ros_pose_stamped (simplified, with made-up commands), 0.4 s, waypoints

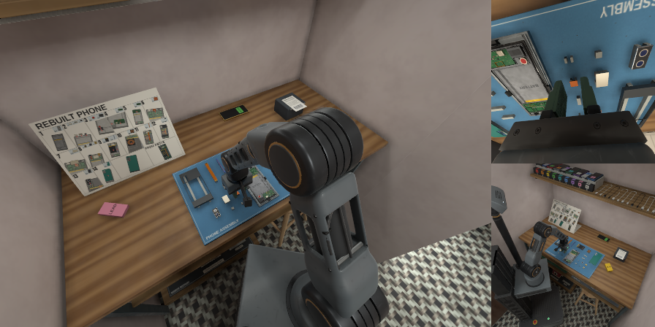R 366 268 51, 0 0 -100, -65 76 0, 26. Base. Head 10 53. Camera 13 179 696, 60 10 -80, 17 -99 0
pose: {position: {x: 0.3655, y: 0.2678, z: 0.0514}, orientation: {x: -0.348, y: 0.937, z: -0.001, w: 0.000}}
gripper: {position: 0.0262}
base: {forward: 0.0000, left: 0.0000, turn_left: 0.000}
head: {pan: 0.168, tilt: 0.920}

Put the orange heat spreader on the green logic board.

pose: {position: {x: 0.3655, y: 0.2680, z: 0.0312}, orientation: {x: -0.349, y: 0.937, z: -0.002, w: 0.001}}
